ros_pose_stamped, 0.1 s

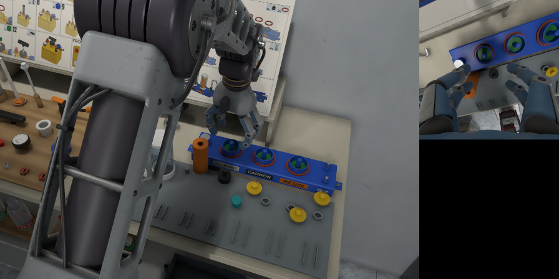R 900 -27 129, 2 0 -100, -28 -96 0, 63, tips 18 -40 147, 18 39 146, -18 40 146, -18 -40 146. Camera 287 -162 748, 66 21 -72, 32 -95 2
pose: {position: {x: 0.9000, y: -0.0273, z: 0.1295}, orientation: {x: -0.990, y: 0.141, z: -0.012, w: 0.001}}
gripper: {position: 0.0633}
thumb: {thumb_x: 0.0184, thumb_y: -0.0399, thumb_z: 0.1466}
index: {index_x: 0.0184, index_y: 0.0394, index_z: 0.1464}
middle: {middle_x: -0.0184, middle_y: 0.0395, middle_z: 0.1463}
ring: {ring_x: -0.0184, ring_y: -0.0396, ring_z: 0.1464}

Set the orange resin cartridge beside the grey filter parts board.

pose: {position: {x: 0.8754, y: 0.0152, z: 0.1365}, orientation: {x: -0.986, y: 0.167, z: -0.002, w: 0.001}}
gripper: {position: 0.0637}
thumb: {thumb_x: 0.0184, thumb_y: -0.0395, thumb_z: 0.1466}
index: {index_x: 0.0184, index_y: 0.0404, index_z: 0.1465}
middle: {middle_x: -0.0184, middle_y: 0.0399, middle_z: 0.1463}
ring: {ring_x: -0.0184, ring_y: -0.0395, ring_z: 0.1464}
